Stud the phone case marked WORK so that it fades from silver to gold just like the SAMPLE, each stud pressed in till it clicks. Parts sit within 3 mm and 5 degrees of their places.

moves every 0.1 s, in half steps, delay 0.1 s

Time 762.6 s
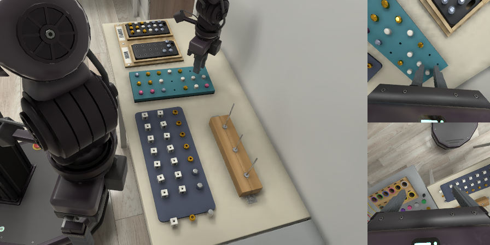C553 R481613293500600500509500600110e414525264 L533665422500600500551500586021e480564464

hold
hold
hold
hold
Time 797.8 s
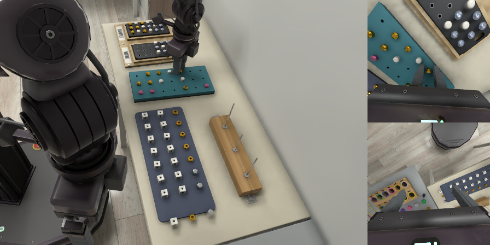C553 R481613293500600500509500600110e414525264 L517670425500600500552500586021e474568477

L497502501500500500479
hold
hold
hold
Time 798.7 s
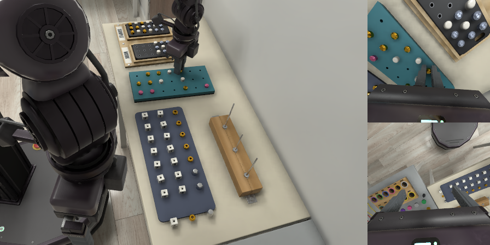C553 R481613293500600500509500600110e414525264 L516670425500600500552500586011e474568476

L468458522
L440462543501498498500
L422478558500496500500e445488569
L418494561500494500500e440496567
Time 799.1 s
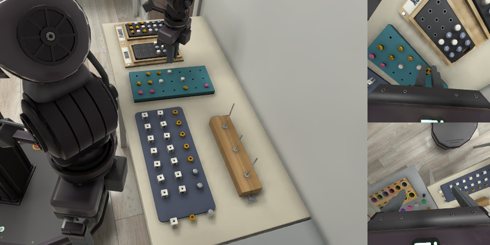C553 R481613293500600500509500600110e414525264 L510663430500600500551500586011e468565484

L428502553e445500554
L445504541499496502500
L470504521
hold
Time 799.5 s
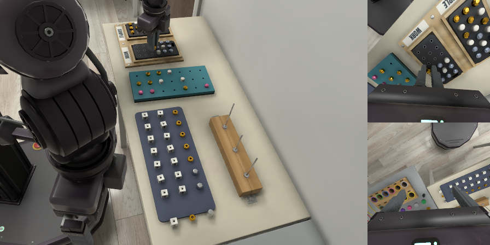C553 R481613293500600500509500600110e414525264 L494662442500600499548501588011e456565497

hold
L498498499
L497502501
L497516501
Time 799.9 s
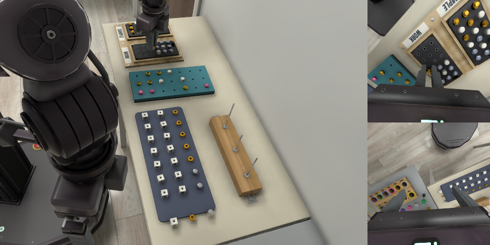C553 R481613293500600500509500600110e414525264 L494663442500600500548501588011e455565498

L498528499
L500524500
L499514502
L498508499
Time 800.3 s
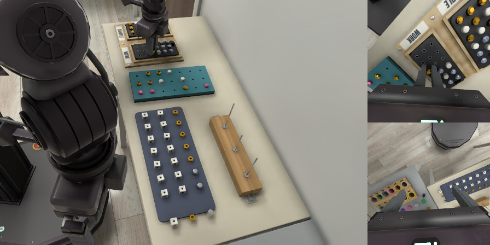C553 R481613293500600500509500600110e414525264 L494667442499600500548501588011e456567497

L498506499
hold
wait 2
L498502499500500500510
hold
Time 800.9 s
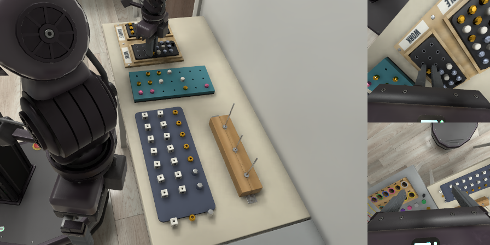C553 R481613293500600500509500600110e414525264 L494669442500600500548500588011e456567497

hold
hold
L497490501
L497474501
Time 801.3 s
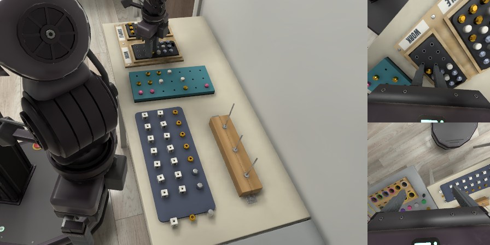C553 R481613293500600500509500600110e414525264 L494669442500600500548500588021e456567496

L511470489
L533482466501502498500
L551492447501504498500e559494448
L561496436500504500500e564494435
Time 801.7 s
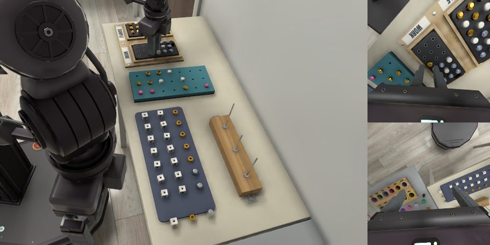C553 R481613293500600500509500600110e414525264 L496664440500600500548500588021e459566494

L565498433e562496428
L562500434500502500500
L556500438500504500500
L545504451500504500500
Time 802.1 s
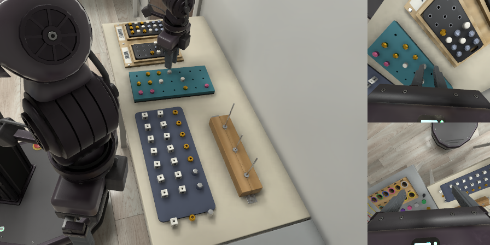C553 R481613293500600500509500600110e414525264 L511664424500600500550500586021e472565479

L529502469
L513500488
hold
hold
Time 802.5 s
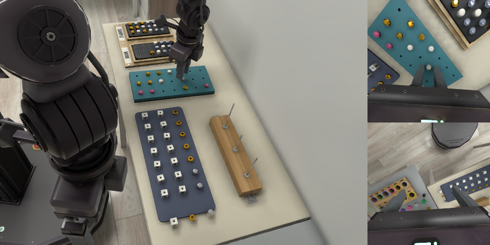C553 R481613293500600500509500600110e414525264 L519665416499600500552500586021e477566470

L497498501
L497508501
L497524501
L497528501
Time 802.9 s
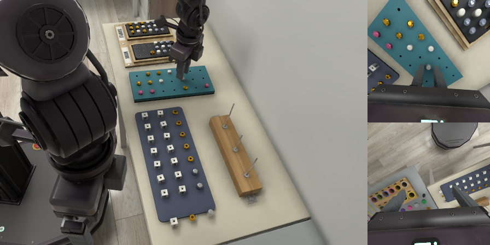C553 R481613293500600500509500600110e414525264 L519665416500600500552500586021e477567470

L497520501
L499510502
hold
L497502503500500500479
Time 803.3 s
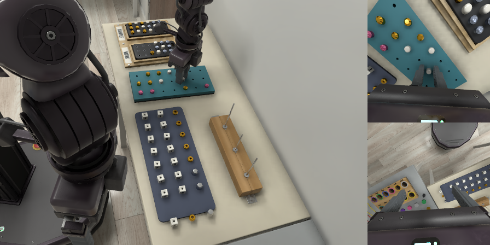C553 R481613293500600500509500600110e414525264 L519670416500600500552500586021e478569469

hold
hold
hold
hold
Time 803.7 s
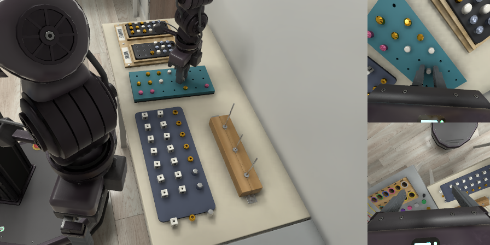C553 R481613293500600500509500600110e414525264 L519670416500600500552500586019e478569469

hold
L497498501
L497482501
L493466506
L473460530
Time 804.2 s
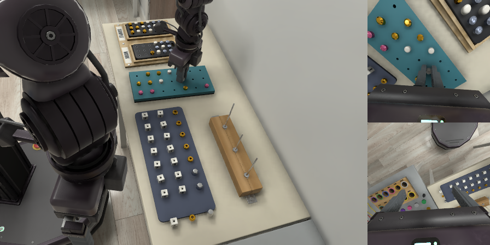C553 R481613293500600500509500600110e414525264 L519669416499600500552500586011e478569470

L450464556500498500500e465476562
L437476574
L430490580500496500500
L428500581
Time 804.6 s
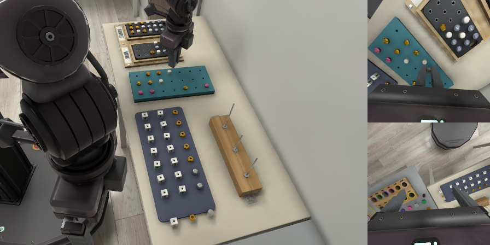C553 R481613293500600500509500600110e414525264 L510662427500600500551500586011e470564482

L430504580500498500500
L442504567500498500500
L454504551500496500500
L474502528
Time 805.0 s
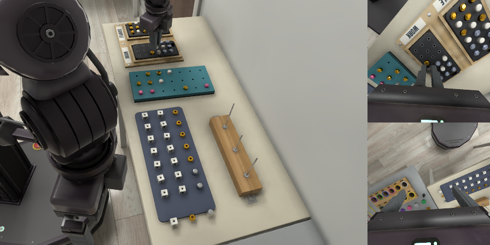C553 R481613293500600500509500600110e414525264 L495662443501600500549500587011e454565498

L490500509
hold
hold
hold
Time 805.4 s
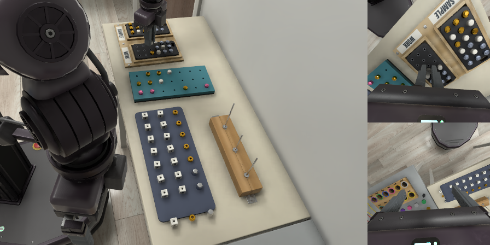C553 R481613293500600500509500600110e414525264 L492663447500600500548500588011e450565501

hold
L497516501
L499530502
L499526502
